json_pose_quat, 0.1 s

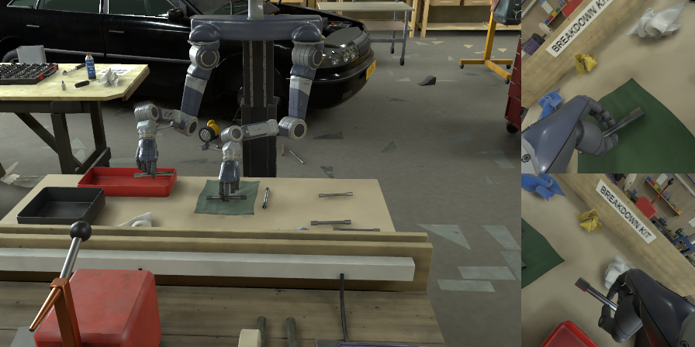R 488 -357 933, 0 0 -100, 99 17 0, 4, tips 18 33 107, 18 58 108, 6 45 63, -10 43 56, -22 42 51. L 464 -96 841, 0 0 -100, -100 2 0, 12, tips 17 -32 124, 24 -58 125, 6 -59 125, -10 -43 56, -22 -41 51. Base. Camera 2168 138 1744, -90 -5 -43, -5 100 -1
{"right": {"position": [0.488, -0.357, 0.933], "rotation": [0.002, 0.643, 0.765, -0.001], "gripper": 0.004, "thumb": [0.018, 0.033, 0.107], "index": [0.018, 0.058, 0.108], "middle": [0.006, 0.045, 0.063], "ring": [-0.010, 0.043, 0.056], "little": [-0.022, 0.042, 0.051]}, "left": {"position": [0.464, -0.096, 0.841], "rotation": [0.001, -0.699, 0.715, -0.002], "gripper": 0.012, "thumb": [0.017, -0.032, 0.124], "index": [0.024, -0.058, 0.125], "middle": [0.006, -0.059, 0.125], "ring": [-0.010, -0.043, 0.056], "little": [-0.022, -0.041, 0.051]}, "base": [0.000, 0.000, 0.000]}

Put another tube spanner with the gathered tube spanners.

{"right": {"gripper": 0.000, "thumb": [0.019, 0.040, 0.104], "index": [0.019, 0.052, 0.106], "middle": [0.006, 0.044, 0.063], "ring": [-0.010, 0.042, 0.056], "little": [-0.021, 0.041, 0.052]}, "left": {"position": [0.464, -0.096, 0.839], "gripper": 0.000, "thumb": [0.019, -0.044, 0.120], "index": [0.022, -0.048, 0.122], "middle": [0.006, -0.057, 0.124], "ring": [-0.011, -0.042, 0.056], "little": [-0.021, -0.041, 0.051]}}
